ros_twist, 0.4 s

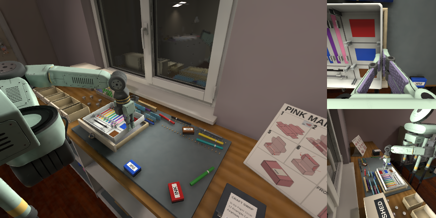R 573 98 85, 7 -3 -100, 0 -100 3, 3. Base. Camera 207 -396 563, 67 51 -54, 61 -79 0

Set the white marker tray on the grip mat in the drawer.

twist: {linear: {x: 0.005, y: -0.001, z: -0.029}, angular: {x: 0.03, y: 0.13, z: -0.01}}
gripper: {position: 0.000}
cmd_vel: {linear: {x: 0.000, y: 0.000}, angular: {z: 0.000}}
